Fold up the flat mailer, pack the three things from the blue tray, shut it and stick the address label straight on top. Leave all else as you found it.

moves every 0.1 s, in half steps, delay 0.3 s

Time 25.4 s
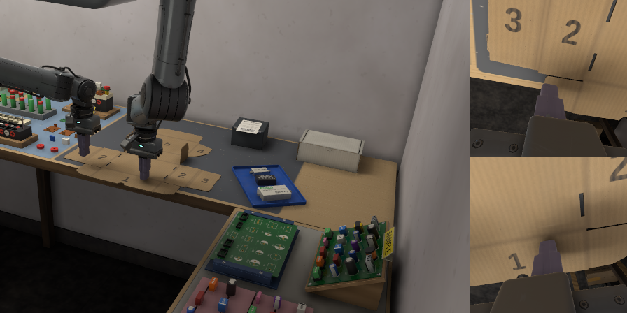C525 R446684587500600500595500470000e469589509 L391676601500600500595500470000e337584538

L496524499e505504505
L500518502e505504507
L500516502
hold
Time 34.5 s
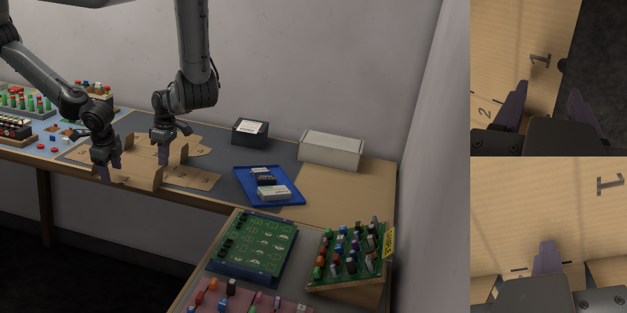C525 R458682611500600500530500595000e485590534 L422680584509596528471529409055e342584593

R500516502 L504524512
R500518502 L507526517
R500516500 L507522519
R500512498 L505512519
L505500519
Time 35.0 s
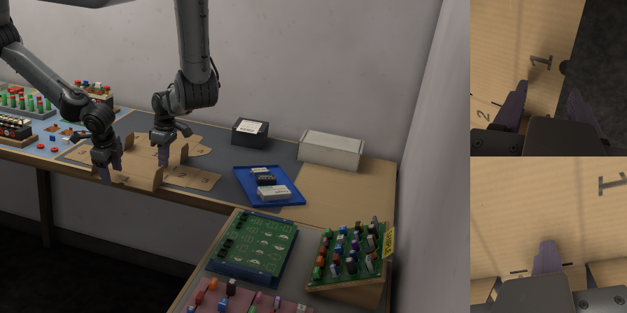C525 R458684611500600500530500595000e485590535 L423683586509596528471529409055e343585592

L504486516
L505472517
L507462519
L509458521502500498482
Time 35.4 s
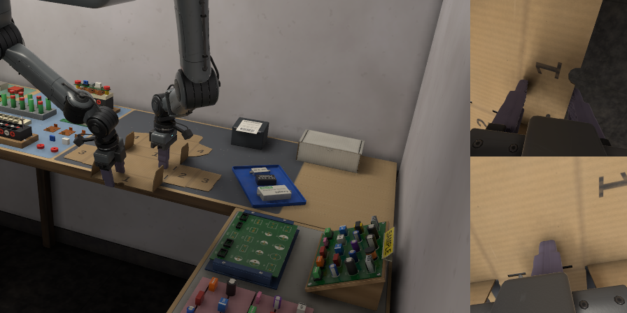C525 R458684611500600500530500595000e485590536 L423685589508596527471528409057e343585592

L511460521496498499500
L514462522490498502463
L516468524484498504500
L514476526479498505460
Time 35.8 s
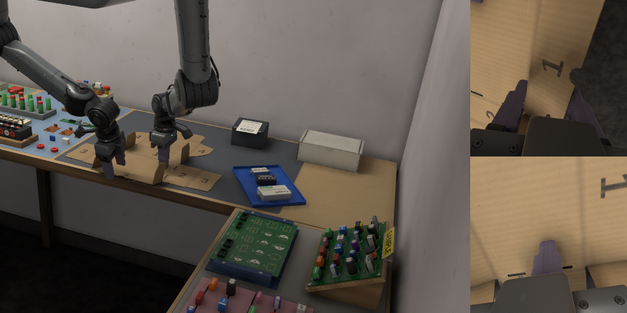C525 R458684612500600500531500595000e485590536 L424678591508596526470528409057e339584593

L508486529477498506472
L504492528479500507478
L500496516486500504500
L496498501494498503500
